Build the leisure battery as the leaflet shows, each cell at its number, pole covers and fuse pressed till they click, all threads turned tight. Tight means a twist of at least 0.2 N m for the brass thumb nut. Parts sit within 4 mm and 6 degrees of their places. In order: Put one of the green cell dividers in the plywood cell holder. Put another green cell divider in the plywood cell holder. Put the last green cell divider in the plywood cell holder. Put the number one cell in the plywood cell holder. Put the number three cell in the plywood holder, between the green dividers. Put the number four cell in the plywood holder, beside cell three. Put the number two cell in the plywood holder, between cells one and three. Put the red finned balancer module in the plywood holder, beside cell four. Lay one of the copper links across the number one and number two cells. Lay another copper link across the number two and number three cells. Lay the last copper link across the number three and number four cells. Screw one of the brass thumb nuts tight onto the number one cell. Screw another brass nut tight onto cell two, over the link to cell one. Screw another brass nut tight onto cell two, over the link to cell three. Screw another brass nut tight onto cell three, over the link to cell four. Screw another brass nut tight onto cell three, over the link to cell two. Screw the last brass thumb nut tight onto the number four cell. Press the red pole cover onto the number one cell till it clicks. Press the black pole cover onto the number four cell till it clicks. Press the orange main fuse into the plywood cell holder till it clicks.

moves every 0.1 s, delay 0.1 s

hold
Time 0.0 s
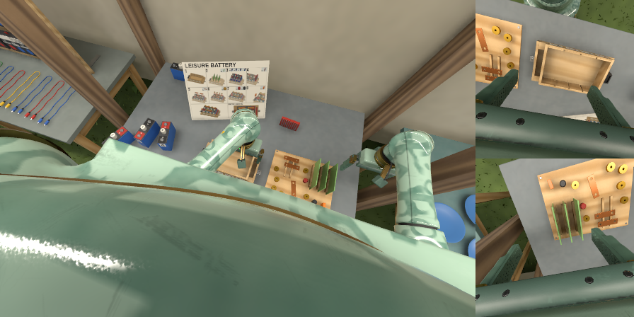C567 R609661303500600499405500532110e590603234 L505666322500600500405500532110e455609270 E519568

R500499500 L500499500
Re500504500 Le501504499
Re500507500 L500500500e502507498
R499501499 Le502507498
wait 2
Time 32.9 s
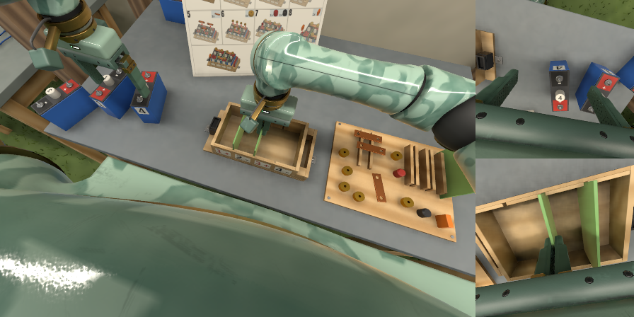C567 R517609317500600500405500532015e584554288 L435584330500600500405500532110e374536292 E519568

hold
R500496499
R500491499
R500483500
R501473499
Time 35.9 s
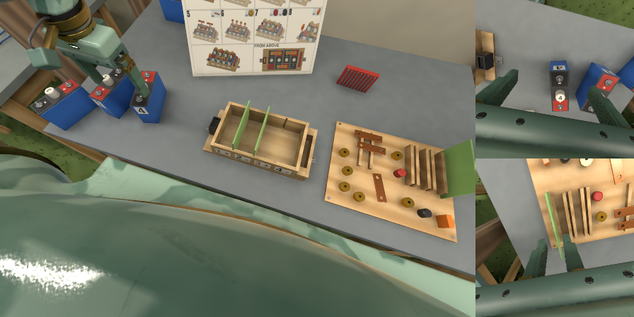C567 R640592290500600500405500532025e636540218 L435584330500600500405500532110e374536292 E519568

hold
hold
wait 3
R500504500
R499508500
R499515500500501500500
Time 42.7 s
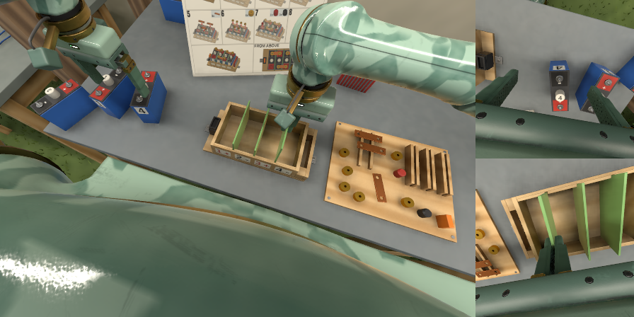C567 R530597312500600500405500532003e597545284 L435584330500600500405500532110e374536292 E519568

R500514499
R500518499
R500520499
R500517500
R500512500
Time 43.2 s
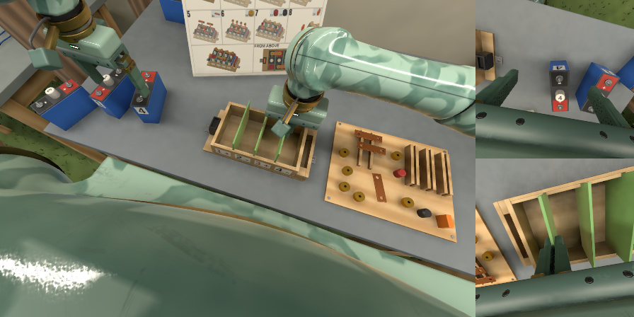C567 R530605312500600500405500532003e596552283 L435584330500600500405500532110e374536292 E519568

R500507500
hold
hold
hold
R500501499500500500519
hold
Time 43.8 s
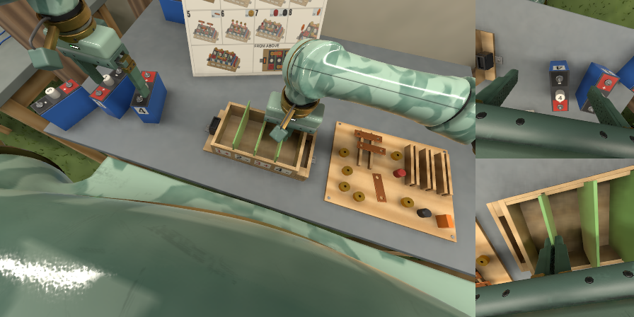C567 R530609312500600500405500532003e596554282 L435584330500600500405500532110e374536292 E519568

hold
hold
R500496500 L497498502500500500493
R500492500 L491496508500501500500
R500484500 L481495517500502500475
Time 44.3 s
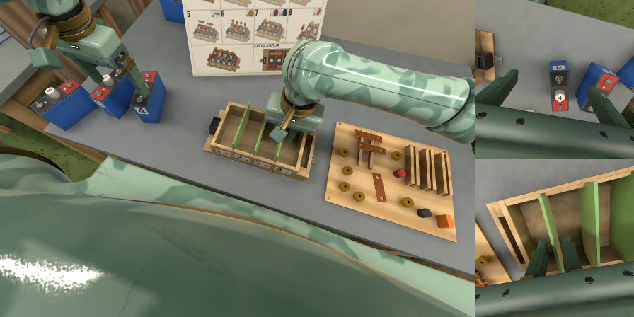C567 R530609312500600500405500532022e596554282 L434584331500600500405500532108e374535292 E519568

R501475499e502485503 L470494526500503500500
R506468497 L462499533500504500478
R516465493 L459508536500504500500
R529469489 L461516534500504501486
R541476484 L466521529501503501500
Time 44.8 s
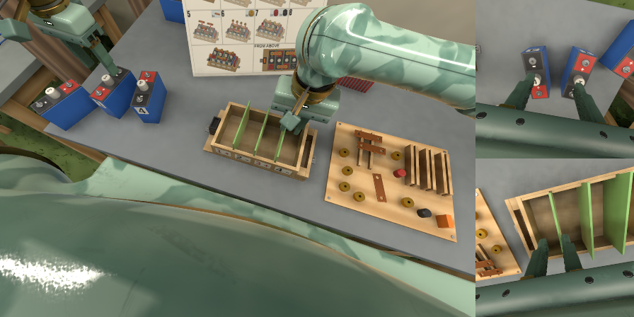C567 R533595311500600500405500532022e600544282 L418583345501600499407501537061e373533290 E519568

R550481481e540489467 L476520521501502501500
R553483480e540493461 L488516510
R553485479e538492457 L496510503501501500500
R554487479e535492453 L499505500
R555489479e531494449
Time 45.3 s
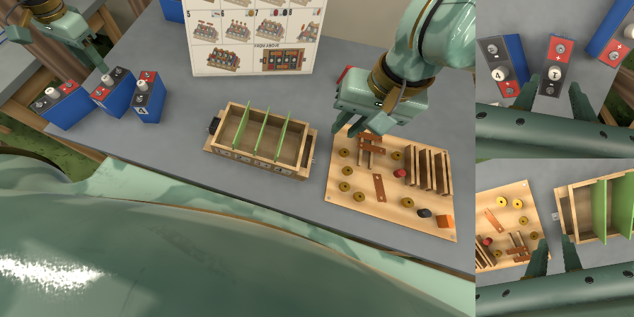C567 R558584301499600501405499532022e620537264 L407592354500600500409500541047e373536291 E519568

R555491479e527496447
R554493478e522498446
R555495478
R555497479 L500499500
R555499479
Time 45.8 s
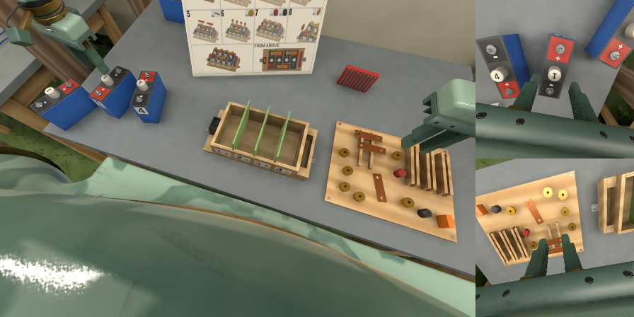C567 R587580290499600501405499531022e634535235 L407593354500600500409500541047e373535291 E519568

R551502480
R545506482
R533509487
R519510493
R507508498
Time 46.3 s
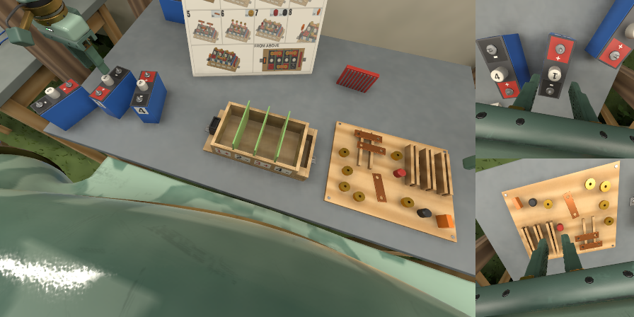C567 R612582281499600500405499532022e636535213 L407593355500600500409500541047e373535291 E519568

hold
R500501499
R500500499
hold
L500502500
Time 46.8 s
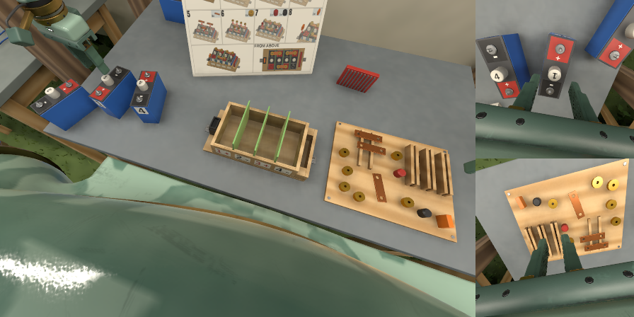C567 R614584280500600500405500532022e636535211 L407593355500600500409500541047e373536291 E519568

L500505500
L500511500
L500518500500499501500
L500521499
L501519500
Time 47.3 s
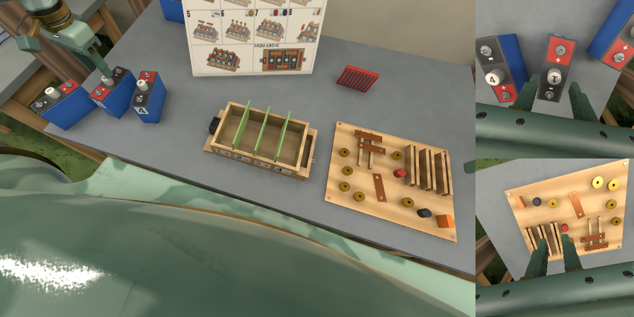C567 R614584280500600500405500532022e636535211 L407597355500600500409500540047e373537291 E519568

L501514500
L500508500
L499503499
hold
hold
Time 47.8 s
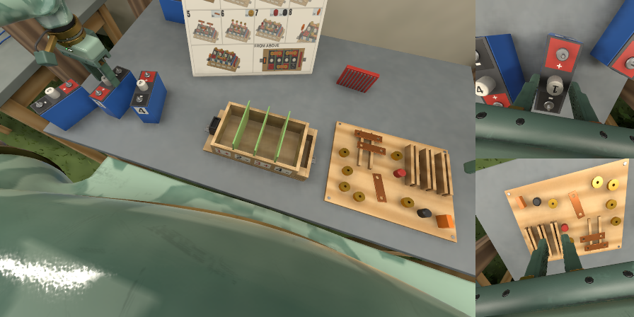C567 R614584280500600500405500532022e636535211 L407604355499600500408499540047e374538292 E519568

L500500500
L500500500500500500460
L500500500500500500460
L500499500500500500460
L500499500500500500477
hold
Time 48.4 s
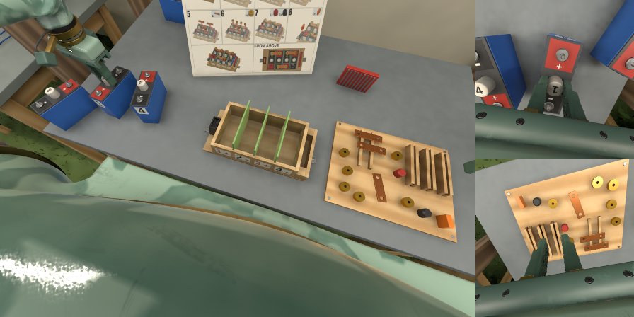C567 R614584280500600500405500532022e636535211 L407604355499600500408499540024e374539292 E519568

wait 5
L500498500
hold
hold
L500493500
L500486499
L501473499
L504462498
L511452496
L518448494
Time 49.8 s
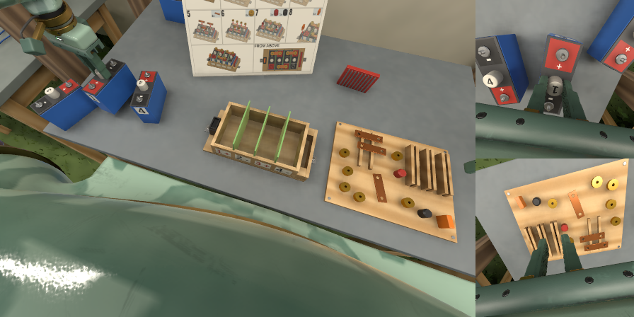C567 R614584280500600500405500532022e636535211 L408596354499600499408500540024e374537291 E519568

L523448492
L526449491501499500500
L528448490
L529449490e512495521
L535457488e512488520
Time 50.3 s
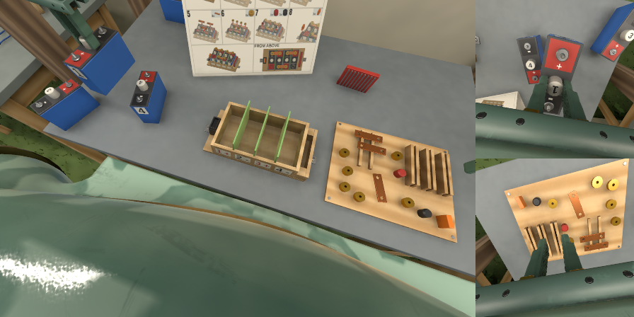C567 R614584280500600500405500532022e636535211 L420570350499600499408499539024e377537297 E519568

L542466485501499499500e514482521
L548476482500498499500e517480522
L551484481e520480523
L553489480500499500500e522477523
L553492479e525475523
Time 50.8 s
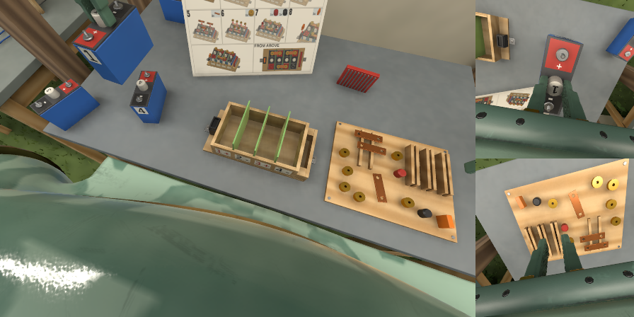C567 R614584280500600500405500532022e636535211 L442556342500600499407500537024e385529308 E519568

Re500498501 L553494479500499500500e529479523
L554495480500498500500e535483526
L553498480e539487526
L553500480501499500500e541488524
L551508480500499500500
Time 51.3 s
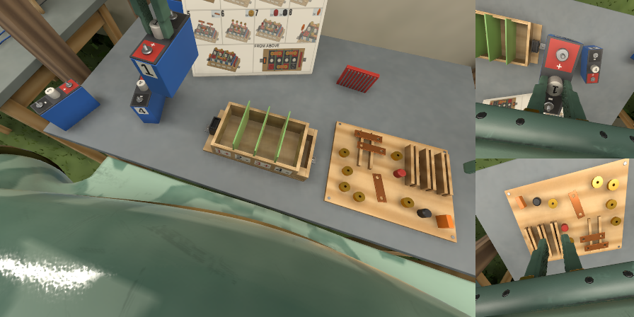C567 R614584280500600500405500532022e636534211 L470555332500600500406500534024e402519321 E519568

L548515481500499500500
L542522483500499500500
L534525486500499500500
L522527490
L511526494
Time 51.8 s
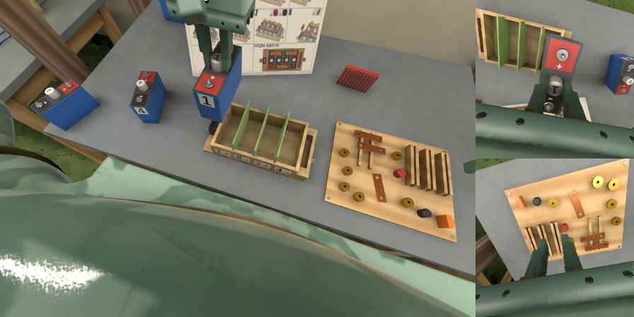C567 R614584280500600500405500532022e636534211 L493565324500600500405500532024e422521331 E519568

L503518497e505518503
L500510499e502512501
Re500503501 L500503499e501505500
hold
hold
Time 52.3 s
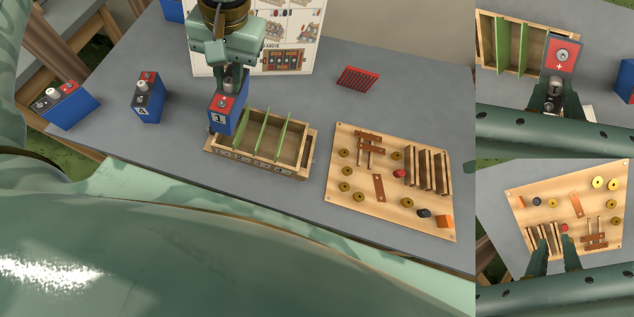C567 R614584280500600500405500532022e636535211 L496576323500600500405500532024e425529332 E519568

hold
L500499500
L500502500499499500500
L500505500
L500507499
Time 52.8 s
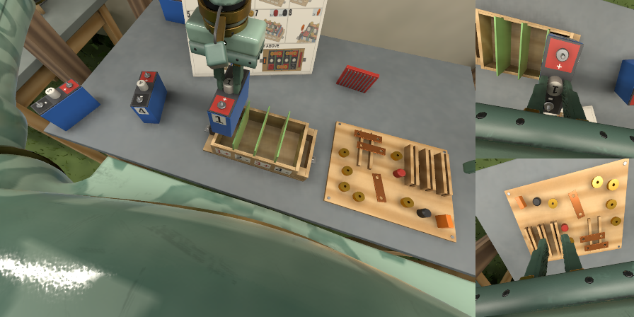C567 R614584280500600500405500532022e636535211 L496577323500600499405500531024e425530333 E519568

L500507499
L500504499
L500502499
L500500499
hold
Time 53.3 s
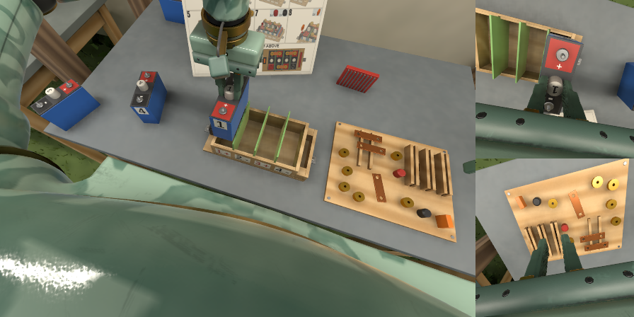C567 R614584280500600500405500532022e636535211 L496582323499600499405500531024e425533333 E519568

hold
hold
hold
L500500499
L500505499
L500511498
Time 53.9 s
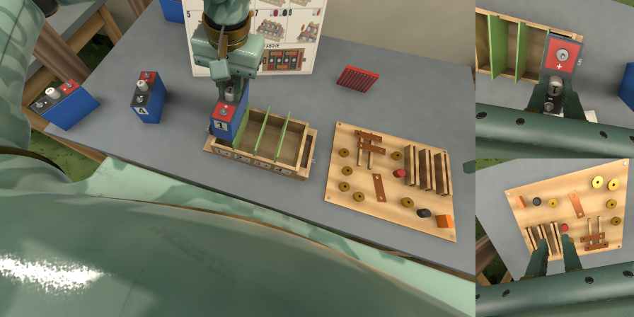C567 R614584280500600500405500532022e636535211 L496583323499600499405500531024e426534333 E519568

L499515499
L499517499
L499517499
L500517498
L500518499
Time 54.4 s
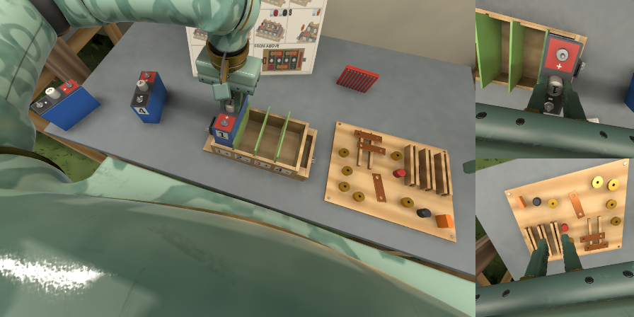C567 R614584280500600500405500532022e636535211 L496593323500600499405500531024e425541332 E519568

L500516500
L499513499
L500507499
L500502499
hold
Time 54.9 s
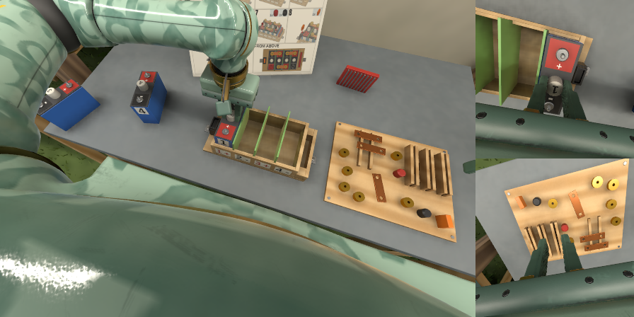C567 R614584280500600500405500532022e636535211 L496602323499600499405500531024e425548331 E519568

L499497499
L499497499500499500500
hold
hold
L500500499500500500519
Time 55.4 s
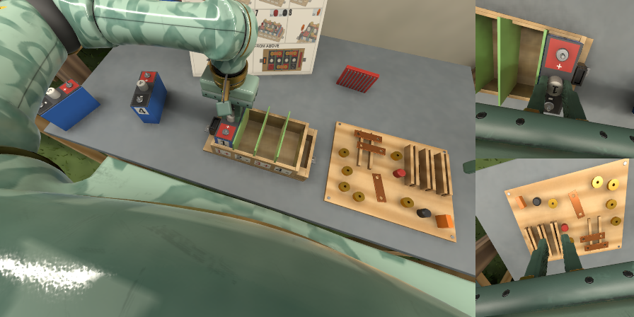C567 R614584280500600500405500532022e636535211 L496603323500600499405500530024e425548331 E519568

hold
hold
hold
L500499500
L500494500
L499488500
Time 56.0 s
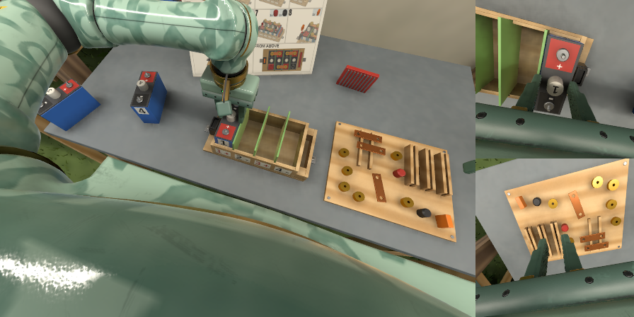C567 R614584280500600500405500532022e636535211 L496602323500600499405500530043e425548331 E519568

L497478500e499487502
L492469500500501500500e494482501
L478470503500502500500
L462476506500503501500
L449484508500504501500
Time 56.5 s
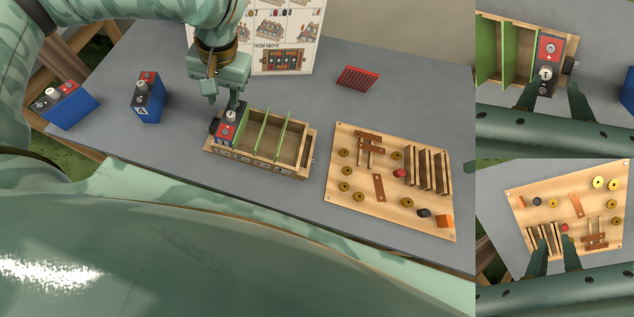C567 R614584280500600500405500532022e635535211 L490589324500600499405500532043e420540331 E519568

L442490509500505500500
L440494509500505500500
L439495509500505501500
L439495510500505501500
L439496510499505501500
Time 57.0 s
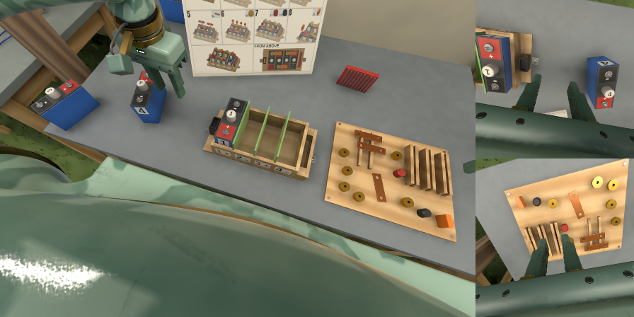C567 R614584280500600500405500532022e636535211 L459584329500600500409500541043e392536316 E519568

L439498510499505501500
L438499510500505501503
L438500510500505501500
L438500510501505500500
L439502510501504500500
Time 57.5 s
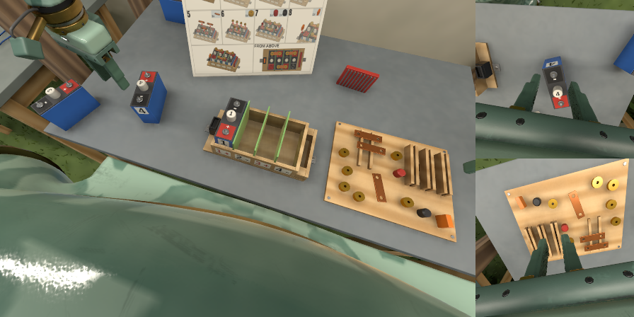C567 R614584280500600500405500532022e636535211 L427583334500600499413501549046e373533291 E519568

L440503509500504501500
L440505509500505501500
L439505510500505501500
L440505510500505501500e496501484
L442507510501505501500
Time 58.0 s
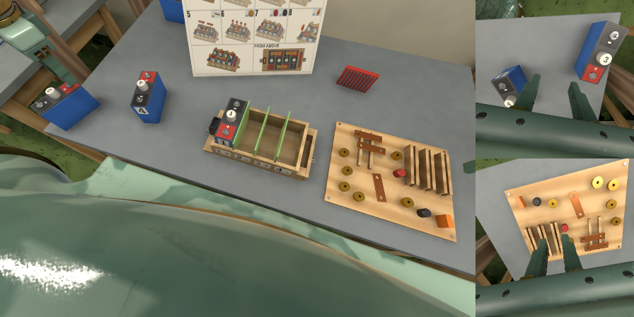C567 R614584280500600500405500532022e636535211 L395585339500600499417501556046e367529274 E519568

L448510509501504500500
L456512507500503501500
L472512504500502501500
L488511502
L497507501
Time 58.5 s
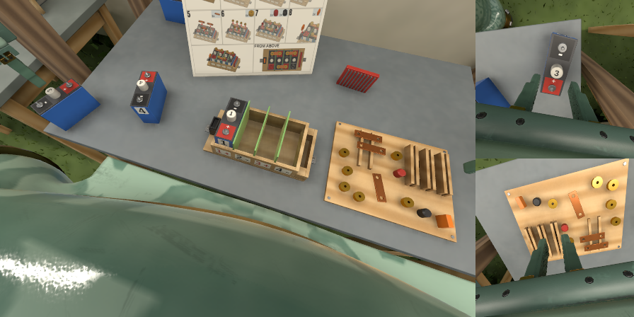C567 R614584280500600500405500532022e636535211 L373591343500600500421501561046e367529271 E519568

hold
L500500500
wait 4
L501500500
hold
hold
hold
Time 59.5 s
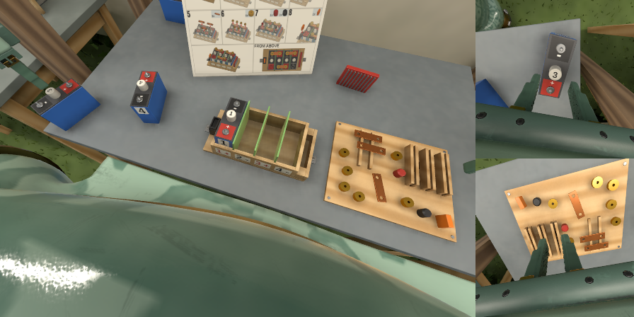C567 R614584280500600500405500532022e636535211 L373592343500600500421500561046e367529272 E519568

L500504500
L499509500
L499516499
L500521499
L500521500
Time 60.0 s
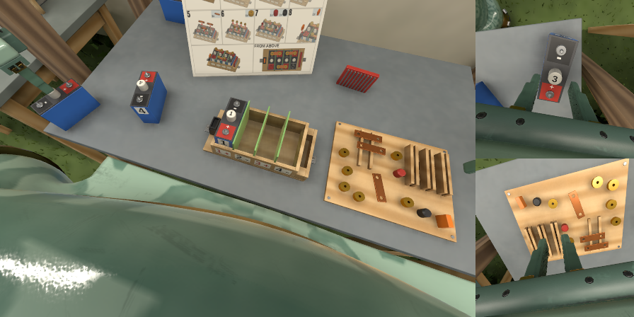C567 R614584280500600500405500532022e636535211 L373598343500600500421500561046e367530272 E519568

L500517500
L500511500
L500506499
L500503499
hold
